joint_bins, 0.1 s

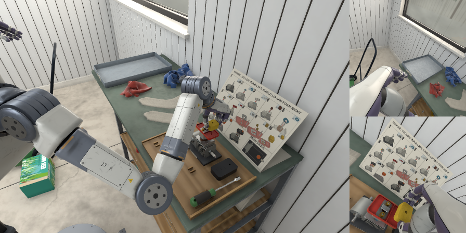R joints -6 51 40 107 34 -94 29, 405 -631 215, 0 0 -100, 68 -73 0, 38, tips 15 19 125, 24 73 126, 6 72 125, -10 41 61, -21 40 56. L joints 47 71 -15 121 80 -73 85, 518 273 437, 25 -72 -64, -91 -41 11, 96, tips 15 12 123, 21 -106 124, 4 -106 125, -13 -107 122, -28 -104 102. Torso joints 789. Camera -219 -630 739, 75 18 -63, 23 -97 0

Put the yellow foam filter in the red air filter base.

128 128 128 128 128 128 128 62 128 127 128 128 128 128 128 128 128 128 128 128 128 128 128 128 128 128 128 128 128 128 255 128 128 128 128 128 128 128 128 128 128 128 128 128 128 128 128
